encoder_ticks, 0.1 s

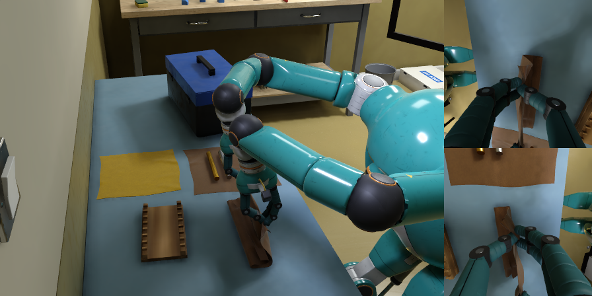R joints 124 52 -73 90 112 -100 -112, 492 -78 111, -20 0 -98, -98 0 20, 0, tips 0 -8 145, 12 2 147, -12 3 146. L joints 131 56 -83 93 -63 95 66, 488 91 112, -21 0 -98, 98 0 -21, 0, tips 0 7 145, 12 -2 147, -12 -2 146. Torso joints 338. Base. Camera 736 892 788, -16 -85 -51, -98 19 0
3463,2641,1216,3075,3319,905,779,0,0,-8,145,12,2,147,-12,3,146,3533,2682,1105,3101,1332,3128,2794,0,0,7,145,12,-2,147,-12,-2,146,338,0,0,2048

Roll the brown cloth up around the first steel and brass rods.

3463,2642,1217,3078,3318,906,780,0,0,13,134,12,-16,137,-12,-11,138,3534,2683,1105,3103,1331,3127,2795,0,0,-14,133,12,15,137,-12,13,139,338,0,0,2048
